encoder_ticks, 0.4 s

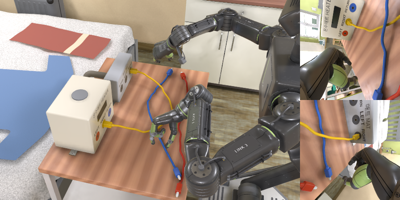R joints 80 47 -78 106 46 -93 23, 527 -279 936, -4 -59 -80, 93 27 -24, 22, tips 15 21 124, 16 73 125, 6 44 74, -10 40 66, -21 39 59. L joints 73 46 -78 132 34 -114 55, 429 228 937, 5 54 -84, -100 8 -1, 22, tips 15 -21 124, 15 -73 125, 6 -43 74, -10 -40 66, -21 -39 60. Torso joints 377. Base. Camera 282 970 1809, 18 -73 -66, -97 -25 0
2957,2585,1157,3252,2576,985,2309,22,15,21,124,16,73,125,6,44,74,-10,40,66,-21,39,59,2883,2566,1165,3549,2436,750,2671,22,15,-21,124,15,-73,125,6,-43,74,-10,-40,66,-21,-39,60,377,0,0,2048

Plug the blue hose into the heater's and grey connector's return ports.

2949,2541,1136,3202,2559,872,2431,22,15,21,124,15,73,125,6,44,73,-10,40,66,-21,40,59,3128,2526,871,3544,2649,736,3034,21,16,-21,124,15,-72,125,6,-43,74,-10,-40,66,-21,-39,59,378,0,0,2048
